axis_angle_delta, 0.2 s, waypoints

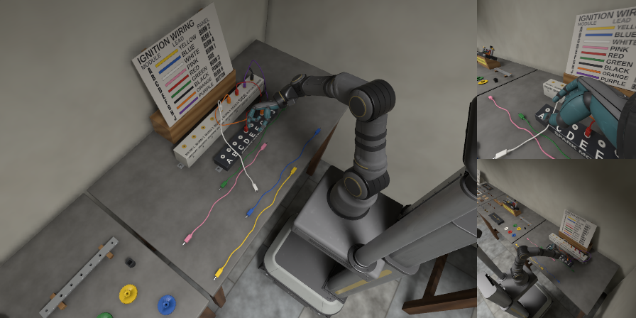R 464 4 1049, -15 71 -69, 97 25 6, 16, tips 13 20 104, 13 60 105, 5 37 62. Base. Camera 136 560 1873, 31 -43 -85, -81 -59 1

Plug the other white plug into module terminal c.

position: -5.5 2.9 -0.5; rotation: -0.10 -0.02 1.00 11.6; gripper: 1.6; thumb: 0.0 0.0 0.0; index: 0.0 -0.1 0.0; middle: 0.0 0.0 0.0
base: 0.0 0.0 0.0
